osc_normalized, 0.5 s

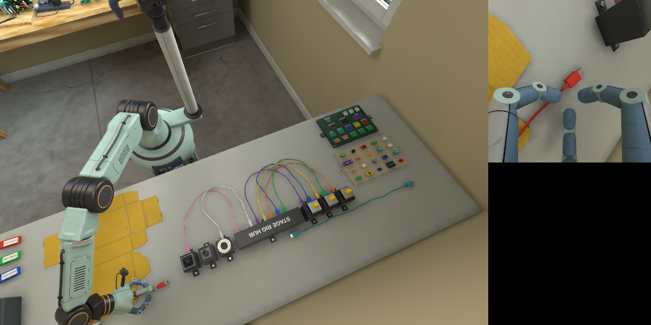R 580 -177 33, 1 58 -81, 87 39 29, 25, tips 0 -21 133, 18 10 133, -18 10 133. Base. Camera 687 201 1019, -42 13 -90, 38 92 -4

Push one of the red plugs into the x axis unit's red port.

[-0.016, 0.102, -0.163, 0.001, 0.000, 0.037, 0.64, 0.000, 0.000, 0.000, 0.000, 0.000, 0.000, 0.000, 0.000, 0.000, 0.001, -0.002, 0.000]
